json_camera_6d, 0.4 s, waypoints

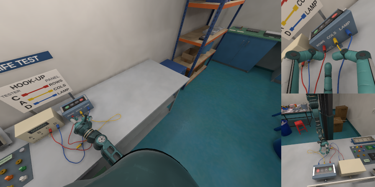R -417 180 643, -68 -24 69, 49 56 67, 23, tips 0 -20 137, 17 10 137, -17 10 137. Base. Camera 682, 0 -68 -74
{"arm": {"position": [-0.417, 0.180, 0.643], "rotation": [0.546, -0.793, 0.269, 0.486, 0.562, 0.670], "gripper": 0.023, "thumb": [0.000, -0.020, 0.137], "index": [0.017, 0.010, 0.137], "middle": [-0.017, 0.010, 0.137]}, "base": [0.000, 0.000, 0.000]}

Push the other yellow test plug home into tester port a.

{"arm": {"position": [-0.393, 0.225, 0.611], "rotation": [0.089, -0.919, 0.384, 0.537, 0.369, 0.758], "gripper": 0.022, "thumb": [0.000, -0.019, 0.137], "index": [0.018, 0.010, 0.137], "middle": [-0.017, 0.009, 0.136]}, "base": [0.000, 0.000, 0.000]}
